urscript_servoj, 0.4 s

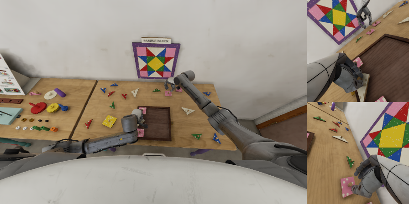R joints 35 20 -33 77 46 -59 -17, 706 -115 867, 1 0 -100, 64 77 0, 27, tips 15 29 134, 26 72 135, 7 72 135, -11 43 71. L joints 11 35 -67 120 -12 -78 73, 424 112 844, 0 0 -100, -100 7 0, 4, tips 16 -38 134, 26 -57 136, 7 -59 135, -11 -45 62. Torso joints 872. Base. Head 2 57. Camera 125 3 1557, 54 2 -84, 4 -100 0
servoj([0.6125, 0.3578, -0.5831, 1.3390, 0.8020, -1.0310, -0.3053]) # right
rq_move(189) # right
set_thumb([0.015, 0.029, 0.134]) # right
set_index([0.026, 0.072, 0.135]) # right
set_middle([0.007, 0.072, 0.135]) # right
set_ring([-0.011, 0.043, 0.071]) # right
servoj([0.1897, 0.6121, -1.1701, 2.0926, -0.2145, -1.3595, 1.2724]) # left
rq_move(245) # left
set_thumb([0.016, -0.038, 0.134]) # left
set_index([0.026, -0.057, 0.136]) # left
set_middle([0.007, -0.059, 0.135]) # left
set_ring([-0.011, -0.045, 0.062]) # left
set_torso([0.872])
set_base([0.000, 0.000, 0.0000])
set_head([0.0362, 0.9961])

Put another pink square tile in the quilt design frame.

servoj([0.6110, 0.3399, -0.5874, 1.2798, 0.8128, -0.9919, -0.3298]) # right
rq_move(198) # right
set_thumb([0.016, 0.032, 0.134]) # right
set_index([0.026, 0.070, 0.135]) # right
set_middle([0.007, 0.069, 0.135]) # right
servoj([0.1869, 0.6037, -1.1687, 2.0737, -0.2196, -1.3518, 1.2792]) # left
rq_move(255) # left
set_thumb([0.017, -0.044, 0.133]) # left
set_index([0.025, -0.054, 0.135]) # left
set_middle([0.007, -0.055, 0.134]) # left
set_ring([-0.011, -0.044, 0.063]) # left
set_base([0.000, 0.000, -0.0002])
set_head([0.0342, 0.9955])
